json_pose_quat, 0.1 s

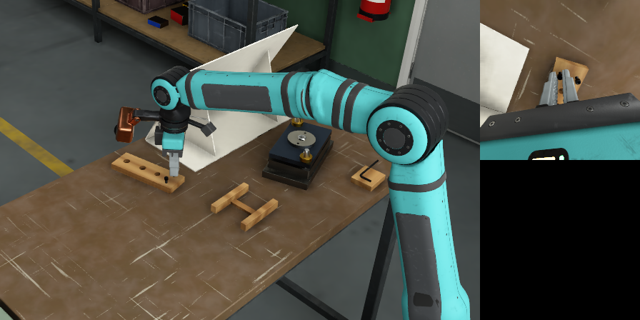R 787 -6 858, 0 0 -100, -55 83 0, 10. Camera -39 1036 1831, 43 -70 -58, -83 -56 6
{"arm": {"position": [0.787, -0.006, 0.858], "rotation": [0.000, 0.289, -0.957, -0.001], "gripper": 0.010}}

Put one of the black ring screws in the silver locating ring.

{"arm": {"gripper": 0.000}}
